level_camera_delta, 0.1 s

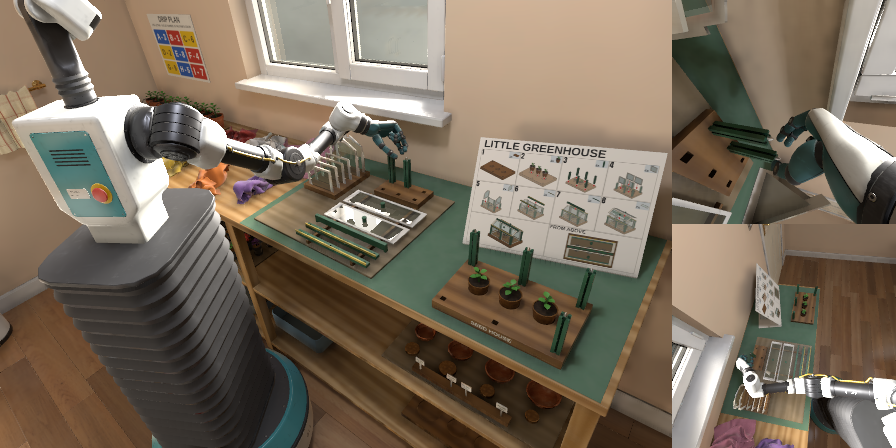R 126 642 1279, 53 69 -48, 68 -1 74, 29, tips 14 25 124, 24 69 125, 6 69 126, -10 40 66, -21 39 59. Base. Camera 1555, -7 58 81, 99 13 0

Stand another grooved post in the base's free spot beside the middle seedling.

R509514491500500500499t500499500i500501500m500500500r500500500l501500500 B500500500
